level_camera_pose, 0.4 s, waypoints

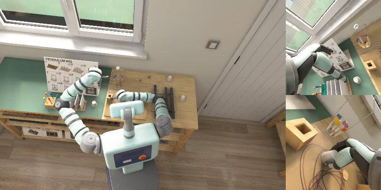R -71 1445 892, 1 100 1, 7 -1 100, 31, tips 13 16 104, 20 61 105, 5 60 105. L -237 1172 865, 0 100 0, 27 0 -96, 81, tips 13 10 103, 18 -89 104, 3 -90 105. Base. Camera 1486, 6 84 54, 100 -7 0
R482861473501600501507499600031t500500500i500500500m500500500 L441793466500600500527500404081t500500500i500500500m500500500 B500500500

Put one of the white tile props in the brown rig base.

R482862473501600501507499600018t500501500
